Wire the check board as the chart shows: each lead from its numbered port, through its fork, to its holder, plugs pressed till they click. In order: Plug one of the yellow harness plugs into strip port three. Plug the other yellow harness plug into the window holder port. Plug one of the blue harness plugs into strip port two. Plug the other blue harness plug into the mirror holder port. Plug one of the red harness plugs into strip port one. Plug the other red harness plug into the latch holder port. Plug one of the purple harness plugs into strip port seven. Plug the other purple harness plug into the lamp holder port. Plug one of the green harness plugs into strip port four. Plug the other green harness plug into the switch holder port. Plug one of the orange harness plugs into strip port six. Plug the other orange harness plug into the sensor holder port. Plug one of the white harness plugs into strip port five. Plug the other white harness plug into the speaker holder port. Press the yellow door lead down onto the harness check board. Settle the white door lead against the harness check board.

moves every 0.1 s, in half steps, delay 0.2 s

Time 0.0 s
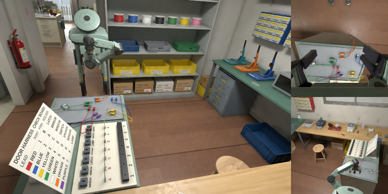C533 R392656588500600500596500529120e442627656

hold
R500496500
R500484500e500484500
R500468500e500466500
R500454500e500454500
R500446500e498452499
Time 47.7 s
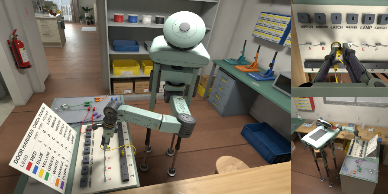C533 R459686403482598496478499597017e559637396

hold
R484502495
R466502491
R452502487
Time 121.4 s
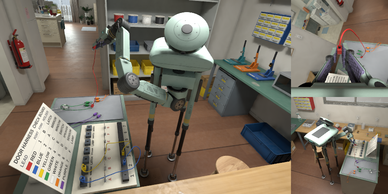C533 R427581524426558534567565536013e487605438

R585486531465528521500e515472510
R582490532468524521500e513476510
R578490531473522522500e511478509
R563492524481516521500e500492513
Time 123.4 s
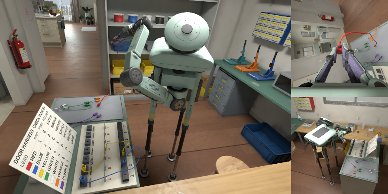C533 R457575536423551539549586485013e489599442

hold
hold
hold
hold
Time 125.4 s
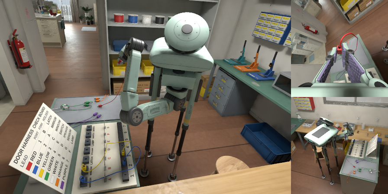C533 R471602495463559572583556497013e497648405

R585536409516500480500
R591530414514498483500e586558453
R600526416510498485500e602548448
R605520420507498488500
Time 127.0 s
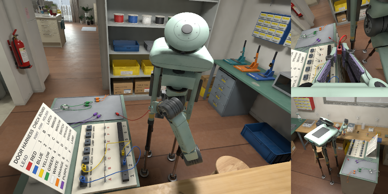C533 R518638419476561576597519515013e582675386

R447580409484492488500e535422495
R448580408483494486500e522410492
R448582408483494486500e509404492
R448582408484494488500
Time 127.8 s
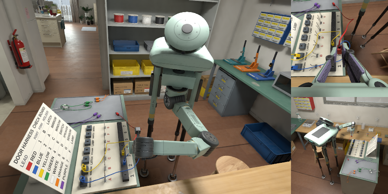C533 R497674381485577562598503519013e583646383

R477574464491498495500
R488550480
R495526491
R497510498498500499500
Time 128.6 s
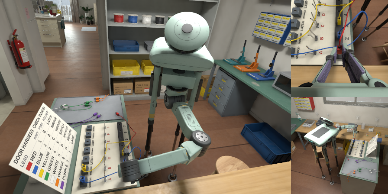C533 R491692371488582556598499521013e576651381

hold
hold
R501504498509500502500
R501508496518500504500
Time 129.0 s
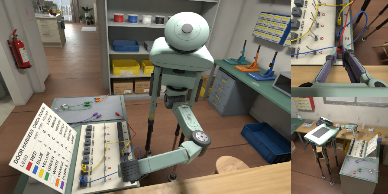C533 R491692371488582556598499521013e576651381

R499514494531498506500
R499516494537498509500e472532496
R501518496535500507500e474518497
R502516494526500505500e478512498
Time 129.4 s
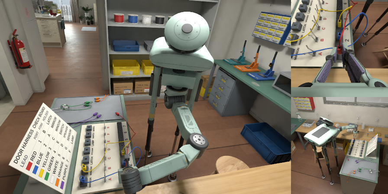C533 R491695370484569571598499522013e572657381

R500514497515500504500
R500516500507500501500
R500518500
R500518500
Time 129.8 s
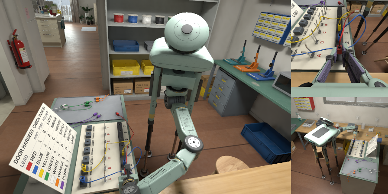C533 R491698369483558580598499522013e568659380

hold
hold
R500508500
hold
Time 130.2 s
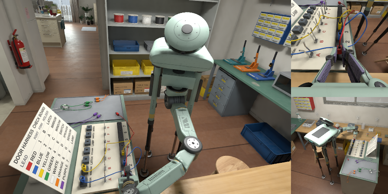C533 R491699369483557580598499522013e568660381

hold
R500514500
R502520501
R502524501
R500528503
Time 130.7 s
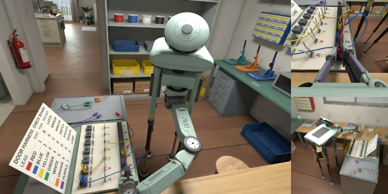C533 R491700369483557580598499522013e568661381

R500524503
hold
hold
hold
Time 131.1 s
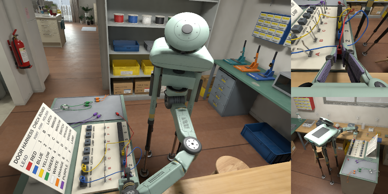C533 R491701369482556581598500522013e567662381

R499510502
R499502502497500498514
R499500502
hold
hold
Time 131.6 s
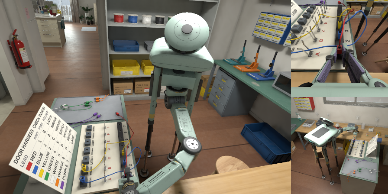C533 R491701369482557580598499522015e568662381

hold
R501500498
hold
hold
hold
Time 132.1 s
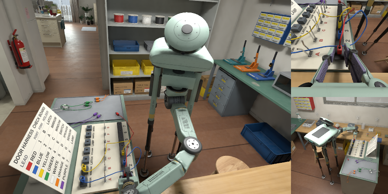C533 R491701369483558580598499522027e568661381

hold
R502486491
R502466484
R502436484e495450496
R501412496498500499503e501432496
R495404526494494498500
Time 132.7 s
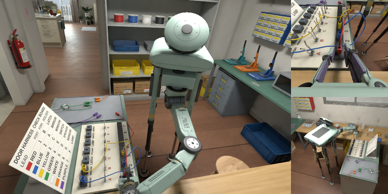C533 R491696367483558580598499522027e567656380

R485414564490490497504e559444509
R480444596478488493500e568442513
R475472613466486488500e568430521
R474500620456486485500e554420525
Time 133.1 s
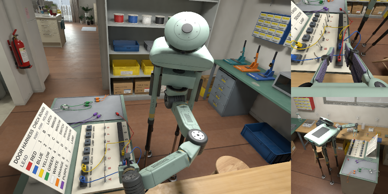C533 R489678375480563575596498527032e577643381

R473508621450486483500
R474514623448488482500
R474514623451488482500e470424515
R474514620461486485500e447466499
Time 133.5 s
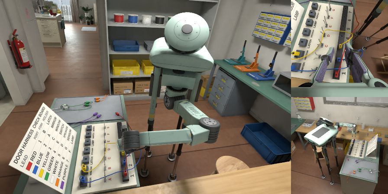C533 R484678400483586547593498537032e582623387

R474514623470486486500e426492487
R473512621480486489500e410508482
R472512626491486493500e405504488
R473512624502484497500e412494499
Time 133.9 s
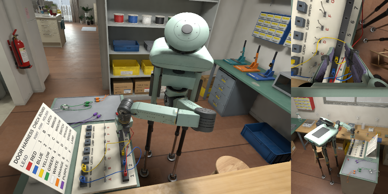C533 R479681426491597521589499546032e568619385

R473512624510484500500e415520494
R472510626521484506500e426542490
R471510627528484512500
R470510624533484516500
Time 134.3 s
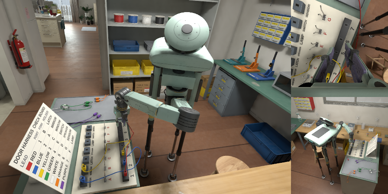C533 R473683452490597521583496555032e549622384

R472512626536482519500
R470516624535482520500
R471524617531482519500
R475540605524484514500e425514520
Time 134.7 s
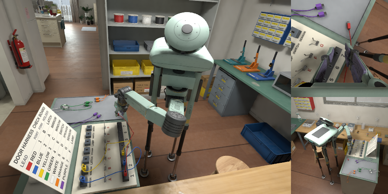C533 R467686479476588541576492564032e538627385

R482552588517488508500e420522524
R487546556508492503500
R491536531
R496522512
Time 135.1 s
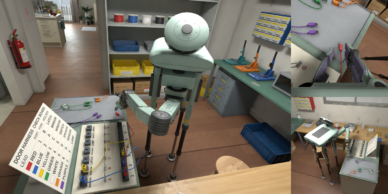C533 R462694500465579550571488570032e522630390

hold
hold
hold
R499506502492500501500
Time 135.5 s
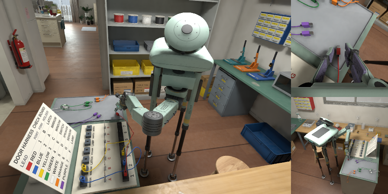C533 R462698502464579550570488571032e519632391

R500514503485500503500
R501522506481498505500
R501528506482498504500
R500530503488500503500
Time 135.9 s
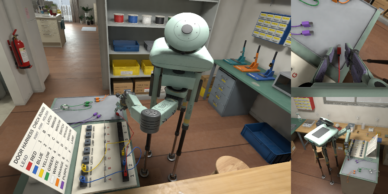C533 R462701503462582542570496572032e514629394

R500532500
R500530500
R502526501
R502516501
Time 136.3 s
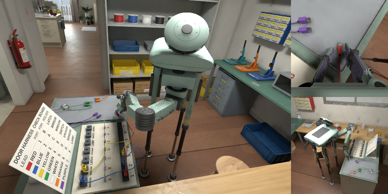C533 R461707503461584538570500572032e509632396

hold
hold
R500500500500500500468
hold
hold
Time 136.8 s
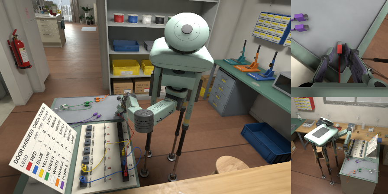C533 R462709504461584538570500572032e509634396

hold
hold
hold
hold
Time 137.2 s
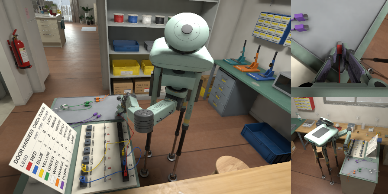C533 R462709504461584538570500572014e509634396

hold
hold
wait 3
R498482499
R501460498500500497500e510460503
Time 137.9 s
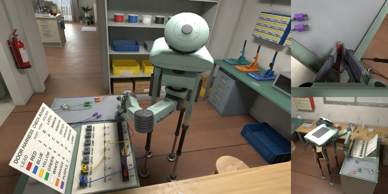C533 R462709504461584538570500572013e509634396

R509432495497500490500e521430506
R519410492495500483500e528428507
R533394488491500473500e523460500
R546388483487500462500e510476503
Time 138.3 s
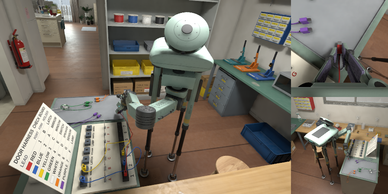C533 R463699503464586537570498572013e513622397

R555382482488504454500e501474511
R556382483489506456500e486494512
R557386476496506463500e493508502
R556390465503506474500e518506486
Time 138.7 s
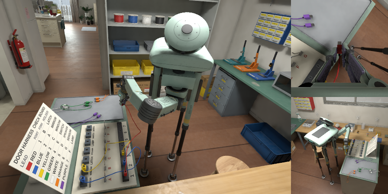C533 R473675499488595529568486572013e514618398

R556394452515506491500e554522461
R557400441528504507500e594544439
R556406429538500517500e624568430
R557408425544498522500
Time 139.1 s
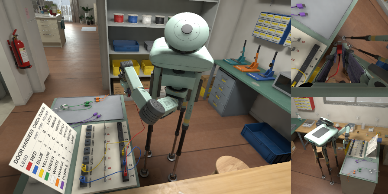C533 R484652491501594535569474568013e525623390

R557410425545496523500
R555410424545496523500
R556410422544494522500
R556414419539492525500
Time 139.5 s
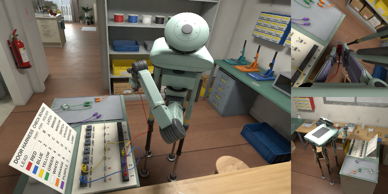C533 R496632476485577562572466560013e550643380

R557424412518490532500
R556442407496486538500
R551460410473480540500
R545476414457476538500
